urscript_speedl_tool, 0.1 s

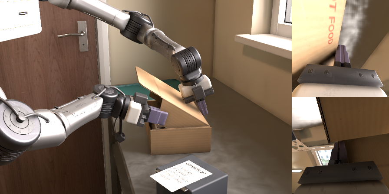R 38 352 896, 94 32 8, -8 0 100, 2. L 177 381 1028, 34 94 3, 94 -34 8, 0. Base. Camera 466, -1 31 95, 100 2 0

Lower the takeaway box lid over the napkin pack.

speedl(in_tool([0.000, 0.000, 0.000, 0.00, 0.00, 0.00]), a=5) # right
rq_move(201) # right
speedl(in_tool([0.000, 0.000, 0.000, 0.00, 0.00, 0.00]), a=5) # left
rq_move(255) # left
set_base([0.000, 0.000, 0.00])
